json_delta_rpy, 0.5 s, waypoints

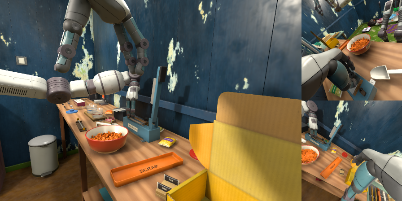R 577 -353 359, 0 0 -100, 100 0 0, 119, tips 21 -14 152, 30 130 154, 6 130 155. L 897 120 101, 0 -1 -100, 50 87 -1, 31, tips 21 -32 153, 34 -83 154, 9 -83 155. Base. Camera 472 -652 345, 58 79 -18, 81 -59 2

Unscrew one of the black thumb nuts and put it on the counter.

{"right": {"position": {"x": 0.0, "y": 0.1, "z": 0.1}, "thumb": {"thumb_x": -0.1, "thumb_y": 0.1, "thumb_z": 0.0}}, "left": {"position": {"x": 0.0, "y": 0.2, "z": -0.1}, "grip": 0.03, "thumb": {"thumb_x": 0.1, "thumb_y": -8.7, "thumb_z": -0.5}, "index": {"index_x": -0.4, "index_y": 4.7, "index_z": -0.3}, "middle": {"middle_x": 0.0, "middle_y": 6.9, "middle_z": -1.0}}, "base": {"forward": 0.0, "left": 0.1, "turn_left": 0.0}}
